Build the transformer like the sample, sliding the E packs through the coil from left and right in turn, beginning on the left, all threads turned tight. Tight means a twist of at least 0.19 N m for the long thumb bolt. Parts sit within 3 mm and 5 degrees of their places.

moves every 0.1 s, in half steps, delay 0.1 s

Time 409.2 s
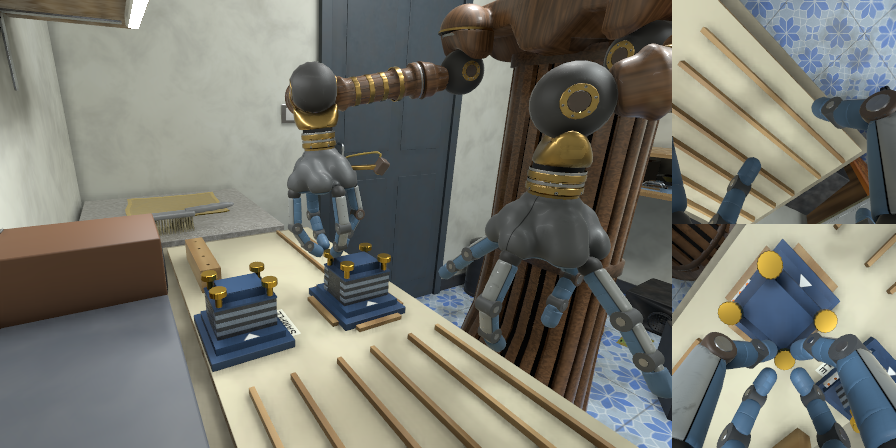C518 R500563418511599497412508454030t500475679i524500678m500524679r475500679e489495525 L565567359500600500587500549088t500554679i646500658m500446679r354500657e663468335

Rt500499500m500501500
Rm500501500
hold
R500500502
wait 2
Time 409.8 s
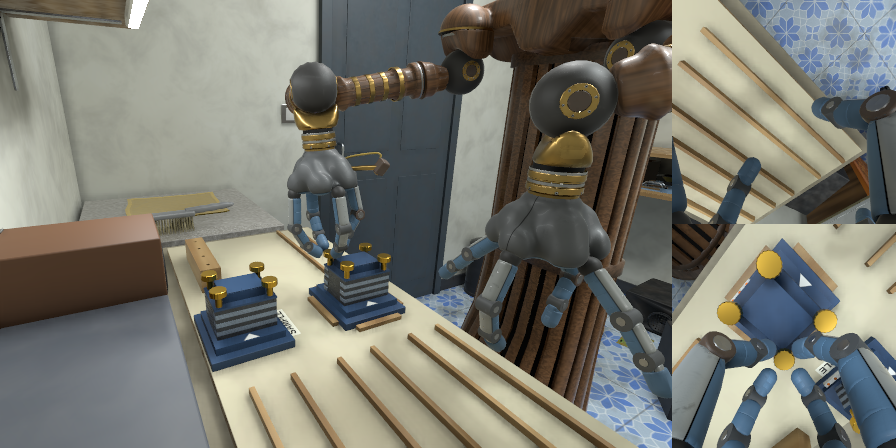C518 R499563418511599497412508454032t500474679i526500679m500526679r475500679e489495525 L565567359500600500587500549088t500554679i646500658m500446679r354500657e663468335

hold
R503504505
R503508505t500502500i497500500m500497500r502500500
R502508502t500508500i492500500m500492500r508500500
R500504502i493500500m500493500r507500500
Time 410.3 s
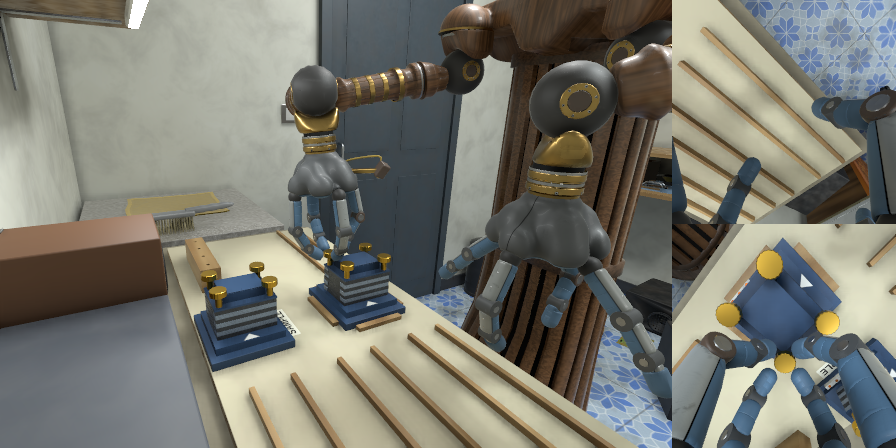C518 R500564418511599497412508454026t500477679i523500679m500523679r477500679e489496525 L565567359500600500587500549088t500554679i646500658m500446679r354500657e663468335

R502502502500504498500t500505498i492500496m500492496r508500496
R501500504500512498500t500510493i484500490m500484490r516500490e501498496
R501500504504538499500t500516489i475500483m500475483r524500484
R501498504506560499500t500516490i475501484m500475484r524500485
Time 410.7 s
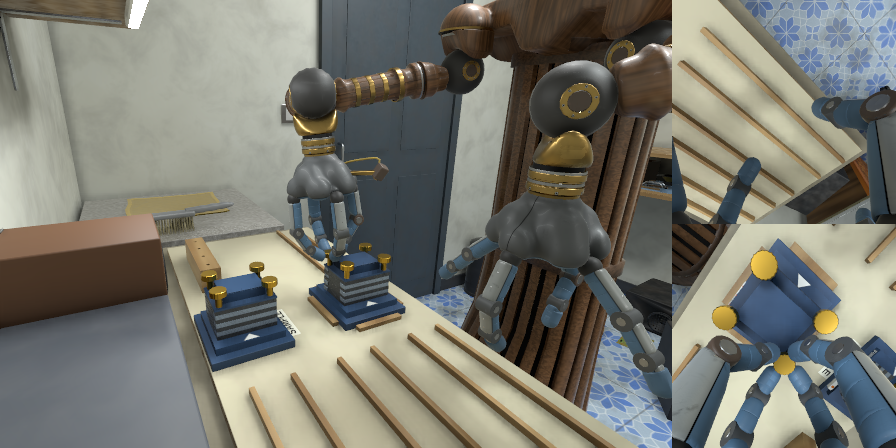C518 R500565418512599497406510467019t500481677i520498678m502519678r481501677e489497525 L565567359500600500587500549088t500554679i646500658m500446679r354500657e663468335

R502496502504544499500m498476485r523498486
R502496502502516500500i475505484m495476485r521496487
Rm493476485r521494487
Ri475507484
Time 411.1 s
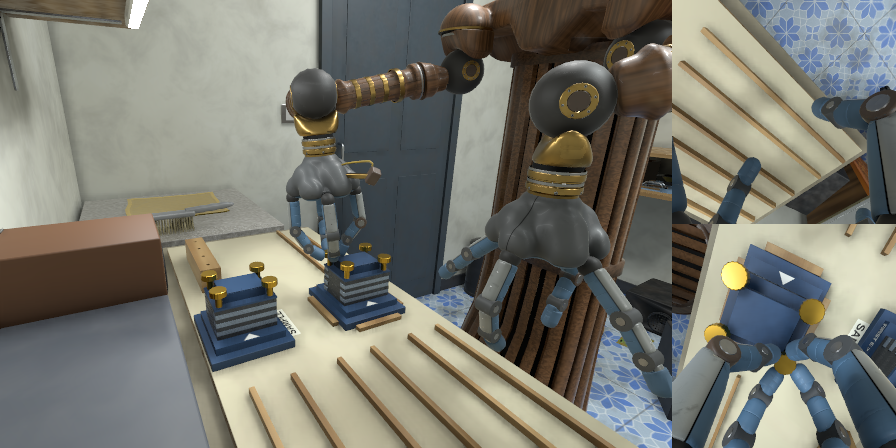C518 R500565418511599497402511486018t500481677i520496678m504519677r483503677e489498525 L565567359500600500587500549088t500554679i646500658m500446679r354500657e663468335

hold
Ri475507484m492476485r521493487
R500494502
Ri475508484r521492487
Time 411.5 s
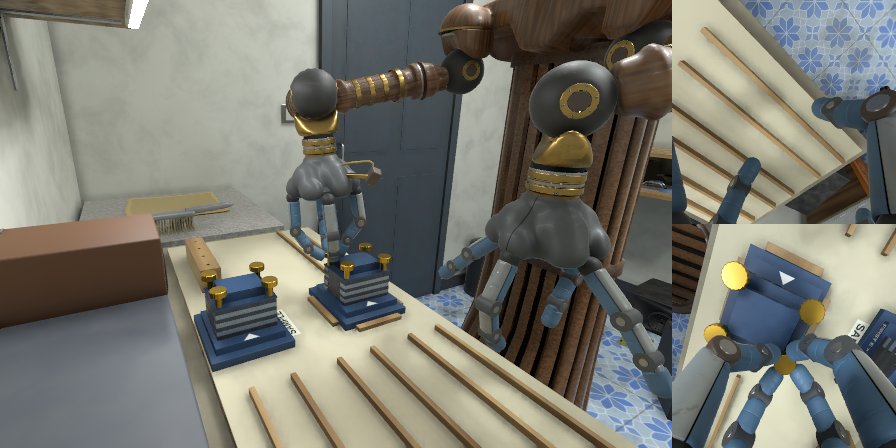C518 R500565418511599497402511486019t500481677i520497678m503519677r482503677e489498525 L565567359500600500587500549088t500554679i646500658m500446679r354500657e663468335

hold
hold
Rt501515491i475509484m492476485r521492487
hold
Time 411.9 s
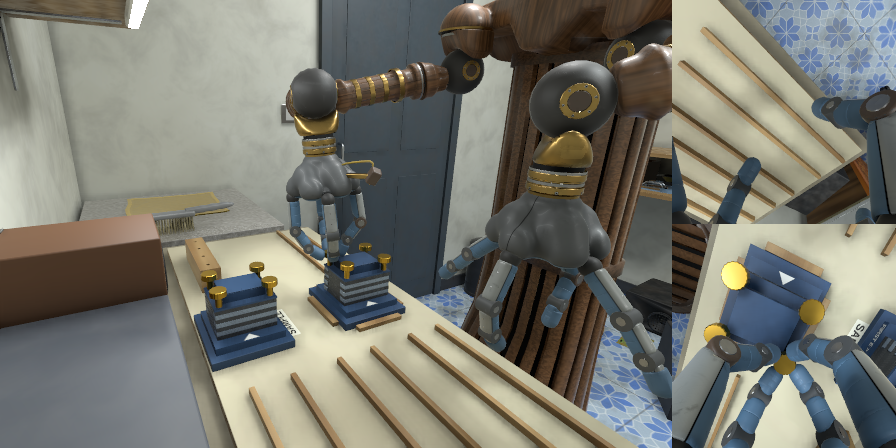C518 R500565418511599497402511485019t500481677i520498678m503519677r482502677e489497525 L565567359500600500587500549088t500554679i646500658m500446679r354500657e663468335

R502494502500514498500e500492492
R502494502504536499500
R502494502504540499500t501515491i475510484m491476485r521491486
R500494502502522498500
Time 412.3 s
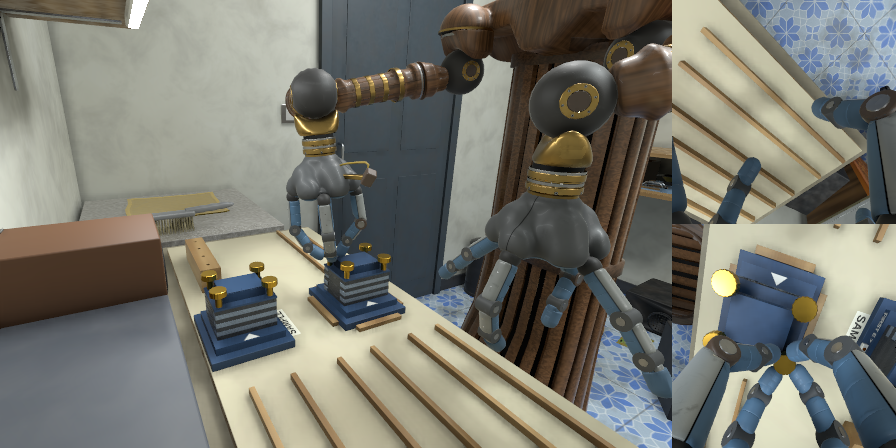C518 R500565418511599497401511504019t500481677i519497677m503519677r482503677e489497525 L565567359500600500587500549088t500554679i646500658m500446679r354500657e663468335

Rt501515491i475511484m490476485r522489486
hold
Rt501515491i476513484m489476485r522488486
R500494502500510500500t501515491r522487486
R500494502502524500500t501516491
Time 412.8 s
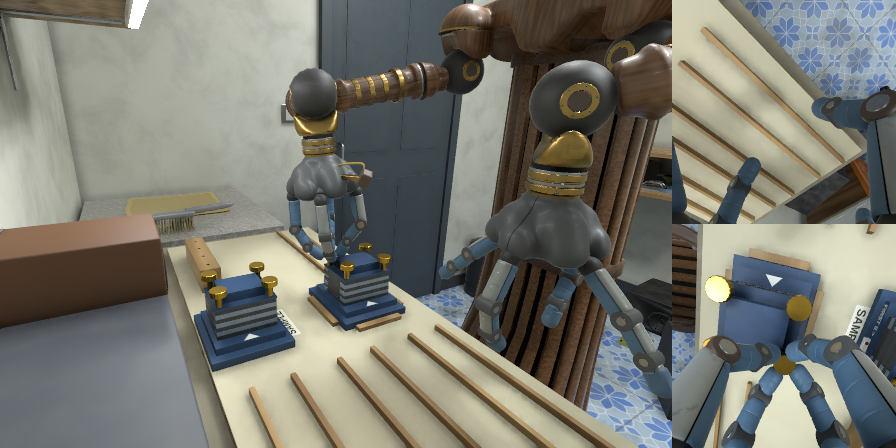C518 R500565418512599497401512507019t500481677i519497677m503519677r482503677e489497525 L565567359500600500587500549088t500554679i646500658m500446679r354500657e663468335

R500494502502526498500t501516491i476514485m488476485r522486486
R501494504502516498500t501516490
R501494504t501516490i477515485m487477485r523484485
Rt501516490
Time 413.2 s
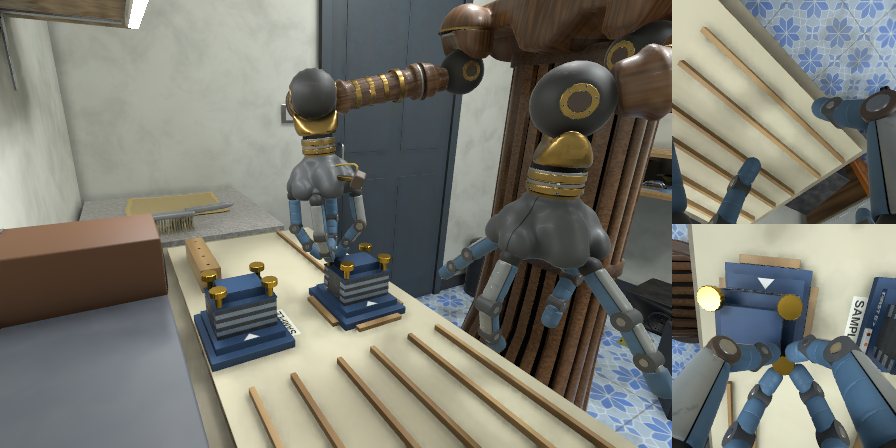C518 R500565418512599497403512519018t500481677i518497677m503518677r481503678e489498525 L565567359500600500587500549088t500554679i646500658m500446679r354500657e663468335

Rt501517490i478510486m486478486r523483485
R504494503498500500500t501510495i491498495m496489494r512495493
R504494501498496500500t500502499i509488506m506503502r499504500
R504494501500494500500t500501499i513487508m509508504r497508501
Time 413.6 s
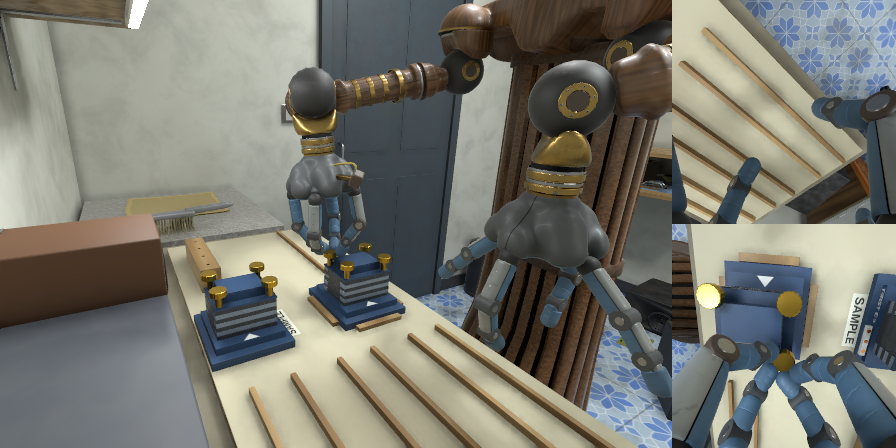C518 R499564419511599496402512519014t500478679i507515669m489511673r483495677e489498526 L565567360500600500587500549088t500554679i646500658m500446679r354500657e663468335

R504494499500492500500t500500499i513487507m508508503r496507501
R506498499496476501500t500499499i510489505m504506502r496503501e500492492
R504496501494446501500i505493502m504503501r497501500
R501494504491426502500t500499500i503496501m505502500
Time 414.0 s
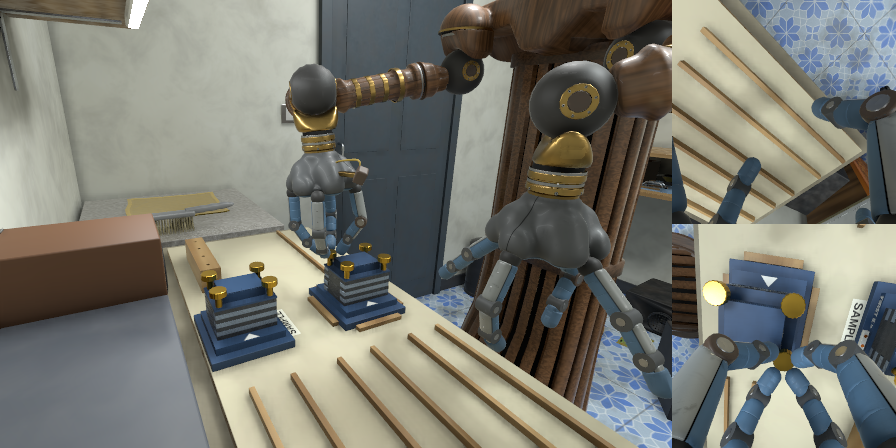C518 R500563418511599497401511504024t500477678i520503677m497521677r478503678e489496525 L565567359500600500587500549088t500554679i646500658m500446679r354500657e663468335

R503494505489420502500i502499500m506501500e500496498
R501496504491438502500t500499500i502499500m502502500r498499500
R502496502498470502500t500499501i503499501m499503501r498498501
Rt500498501r498498501
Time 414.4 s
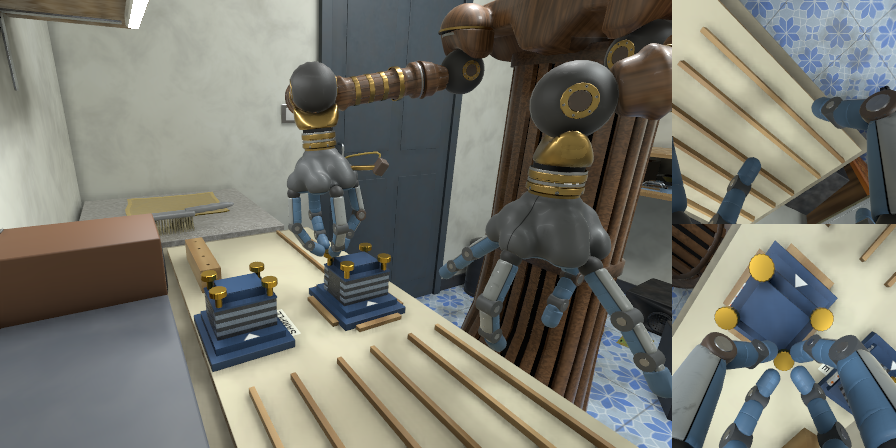C518 R500562418511599496411508455027t500476678i523501677m503522677r477502678e489495525 L565567359500600500587500549088t500554679i646500658m500446679r354500657e663468335

R502498502m498502501r498499501
Ri502500501m499502501
Rr499499500
hold
R501500504
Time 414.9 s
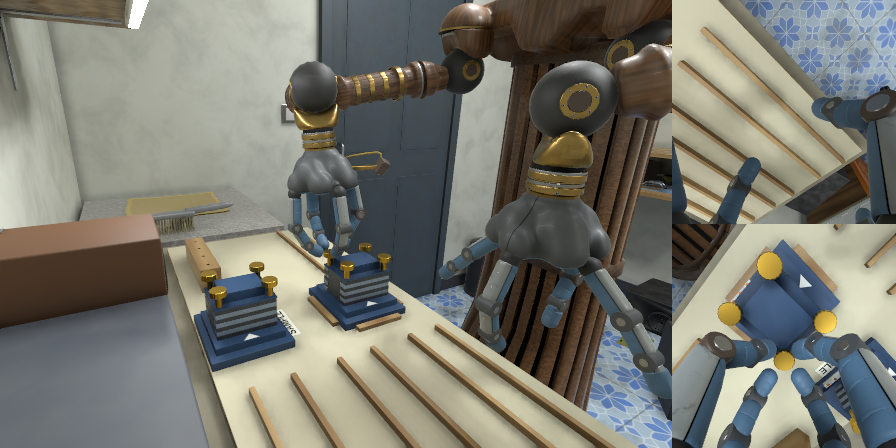C518 R500562418511599497412509454031t500475679i525500679m500525678r475500678e489495525 L565567359500600500587500549088t500554679i646500658m500446679r354500657e663468335

hold
hold
hold
R502504502
R502508502t500502500i498500500m500498500r502500500
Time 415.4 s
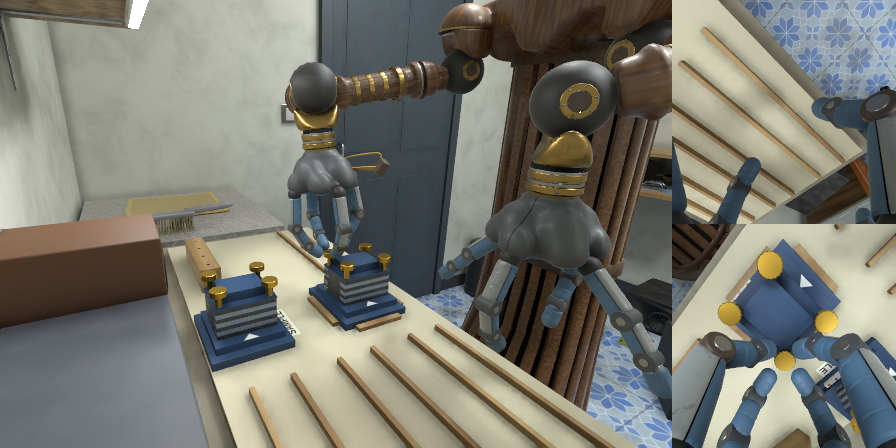C518 R500563418511599497412509454031t500475679i526500679m500525678r475500678e489495525 L565567359500600500587500549088t500554679i646500658m500446679r354500657e663468335

R502508502t500508500i492500500m500492500r507500500
R500506502t500511500i488500500m500489500r511500500
R500502502500504500500t500502499i496500498m500496498r504500498
R499500504500512500500t500507495i489500493m500489493r511500494
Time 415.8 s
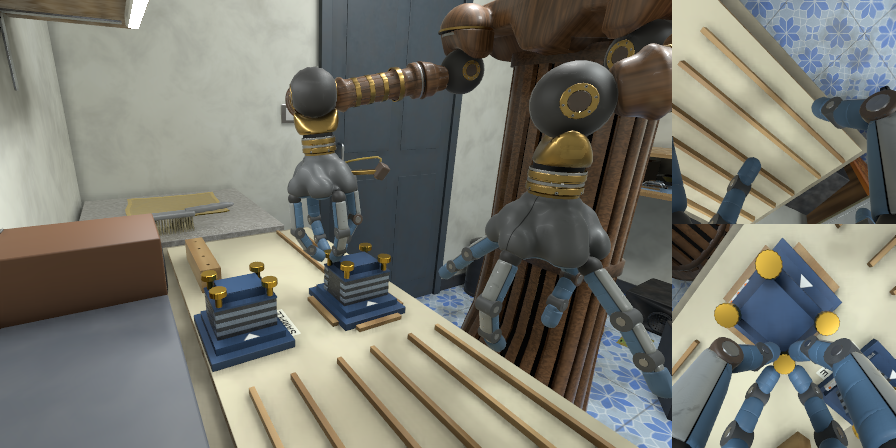C518 R500565418511599497411509456022t500480679i521500679m500521679r480500679e489496525 L565567359500600500587500549088t500554679i646500658m500446679r354500657e663468335

R501502504504538499500t500514490i479500486m500479486r520500487e501502496
R502500502507560497500t500518489i474500483m499475483r524500484
R502498502504544499500t500516490i474502484m497475485r522498486
Ri475504484m495476485r522496486
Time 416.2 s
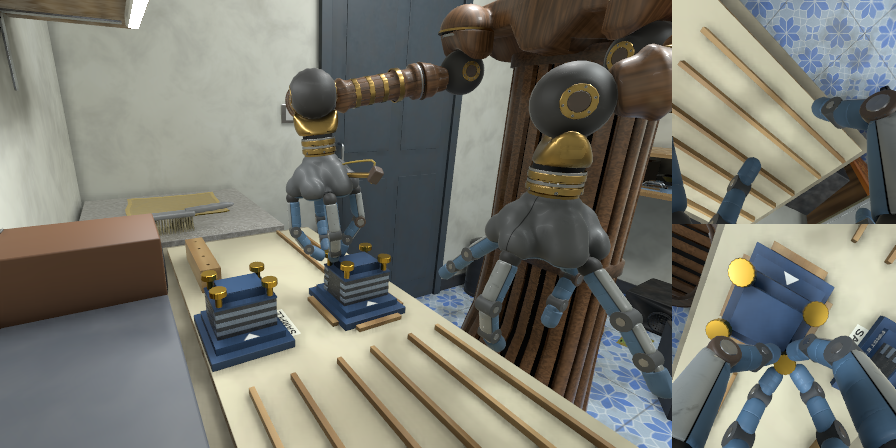C518 R500565418512599497402511485019t500481677i520497678m504519677r482503677e489497525 L565567359500600500587500549088t500554679i646500658m500446679r354500657e663468335

R500496502500504500500i475506484m493476485r521494487
hold
hold
R500496502502524500500i475508484m492476486r521493487
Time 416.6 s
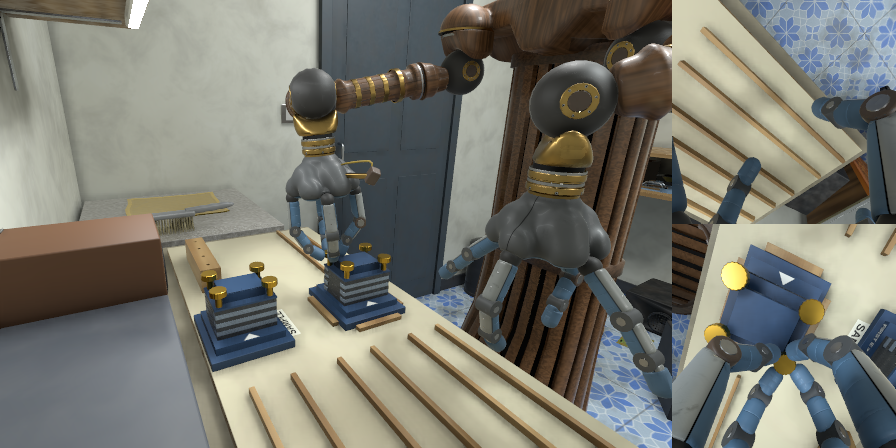C518 R500565418512599497401511488019t500481677i520497678m504519677r482503677e489497525 L565567359500600500587500549088t500554679i646500658m500446679r354500657e663468335

R500496502504544499500e502498492
R500496502502532498500
R500496502500512500500i475510484m490477485r521490486
hold
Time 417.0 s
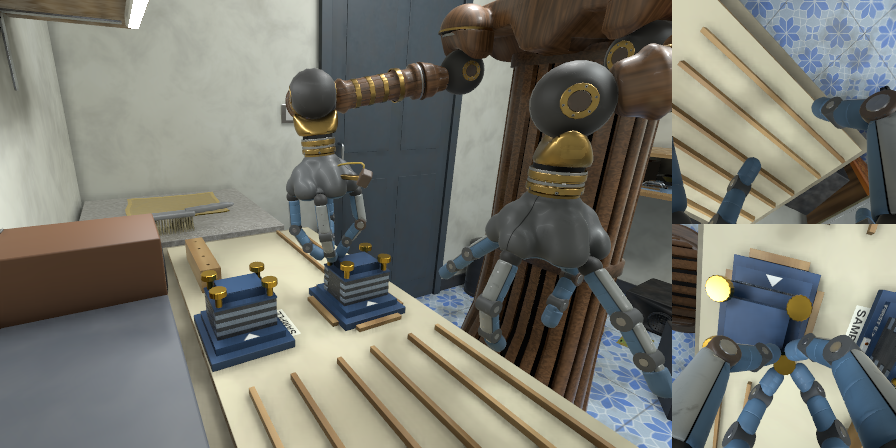C518 R500565418512599496401512506018t500481677i519496678m505519677r482504677e489497525 L565567359500600500587500549088t500554679i646500658m500446679r354500657e663468335

Ri475512484m489477485r521489486
R500496502500504500500
R500496502502516500500t501516490i475513484m488477485r521488486
R500496502504526501500
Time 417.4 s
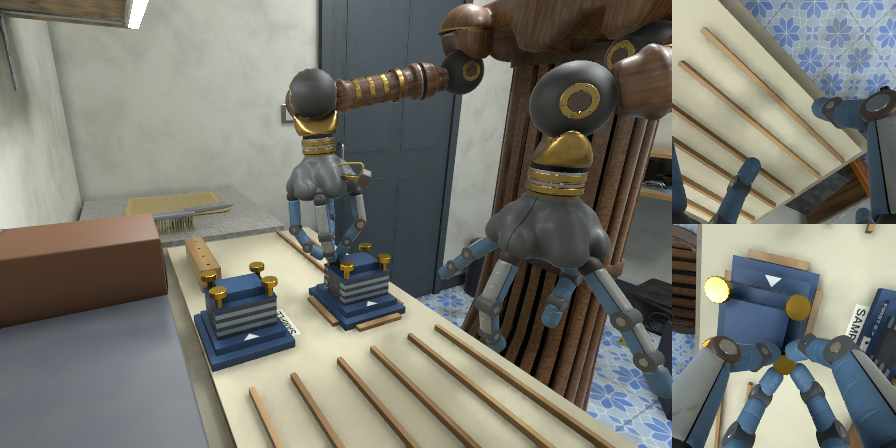C518 R500565418512599496401512511018t500481677i519496677m505519677r482503677e489497525 L565567359500600500587500549088t500554679i646500658m500446679r354500657e663468335

R500496502502520500500t501516490i476514484m487477485r521486486
hold
hold
Rt501517491i476513485m488478486r522487486
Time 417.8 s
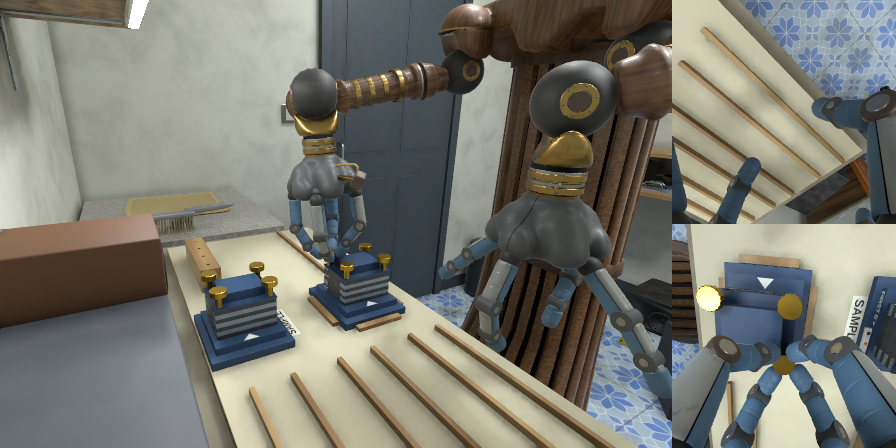C518 R500565418511599496402512519018t500481677i519499677m503519677r481501677e489498525 L565567359500600500587500549088t500554679i646500658m500446679r354500657e663468335

R501496504t501517491
Rt501517491m488478486
Rt501517490
R501498504500506498500t501517490
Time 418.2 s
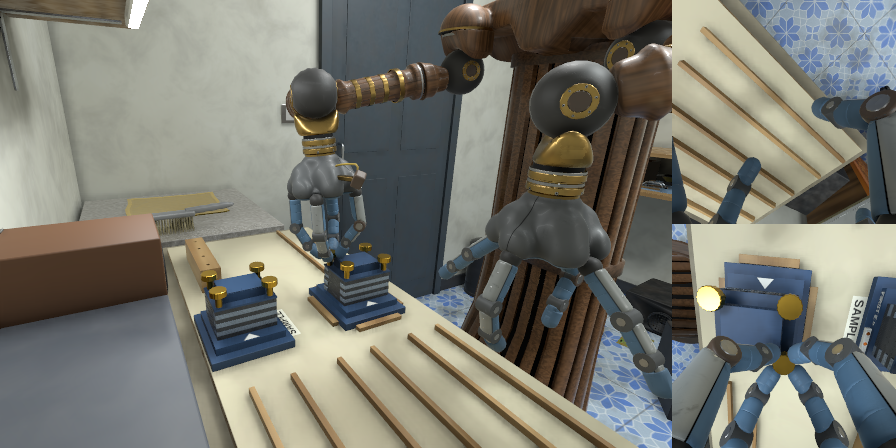C518 R500565418511599496402512518019t500481678i519501677m501519677r481499677e489498525 L565567359500600500587500549088t500554679i646500658m500446679r354500657e663468335

R501498504502520498500t501517490i477509485
R501498504504528499500t501517489i477508485
R501498504502520500500t501517489
Rt501517489r523490485
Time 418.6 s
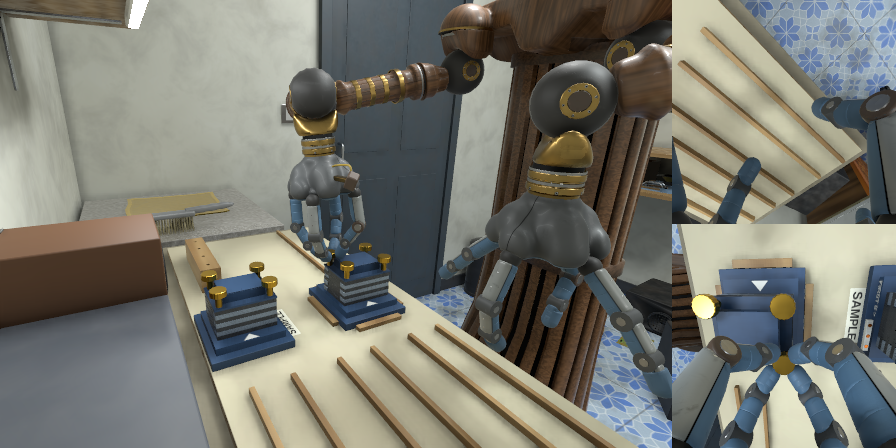C518 R500565418511599496406512531019t500481678i519501677m501519677r481499677e489499525 L565567359500600500587500549088t500554679i646500658m500446679r354500657e663468335

Rt501517490
Rt501517490i477508485
R501498504500506498500t501517490
R501498504502518498500t501517489e502498492
R502498502504528499500t501517489m489478486
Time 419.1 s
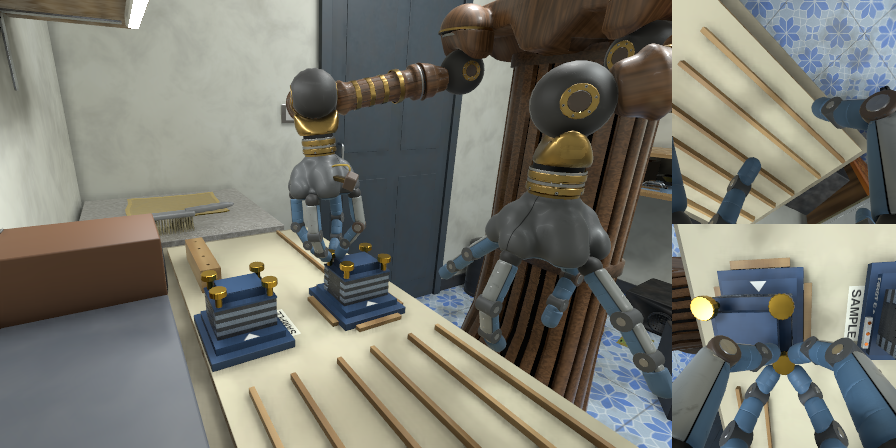C518 R500565418512599496406512533019t500480678i519500677m501519677r481499677e489498525 L565567359500600500587500549088t500554679i646500658m500446679r354500657e663468335

R502498502502522498500t501517489
Rt501518490
R501498504500504500500t501518490
Rt501518490m488478486
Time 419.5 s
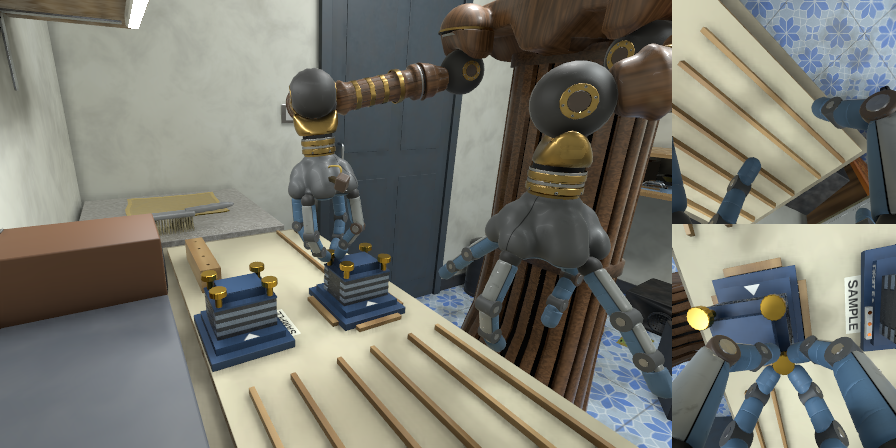C518 R500565418511599496410512543019t500480678i519499677m501519677r481499677e489499525 L565567359500600500587500549088t500554679i646500658m500446679r354500657e663468335

Rt501518489
Rt501513493i483504491m493484491r517495490
R501496504500500500500t500504498i495502498m497495498r505498498
R501496504500496500500t500499500i501500500m500501500r499500500
R502494502500496500500t500499500m499501500r499500500
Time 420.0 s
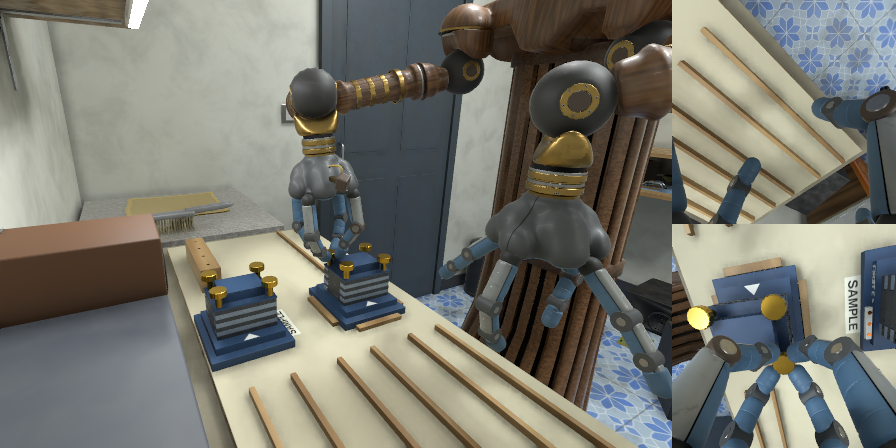C518 R500565418511599497410512542020t500479678i520499678m502519678r480500678e489498525 L565567359500600500587500549088t500554679i646500658m500446679r354500657e663468335

R502492502498488500500t500498499i501501499m499502499r498500499
R502492502496462501500i501501499r498500499e499490494
R501494504491436502500m500501499e498490498
R502494502491426502500t500499500m500501500
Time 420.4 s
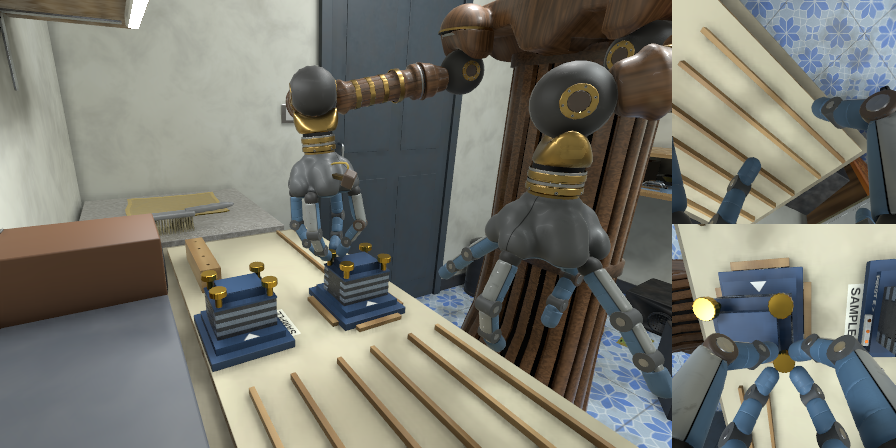C518 R500564418511599497403512521025t500477677i522499677m501522677r478500677e489497525 L565567359500600500587500549088t500554679i646500658m500446679r354500657e663468335

R502494502491424502500
R502494502491424502500i501500501r499500501e500490492
R500496502491432502500t500499501i502500501m499502501r498500501
R500496502496460501500t500498501i502500501
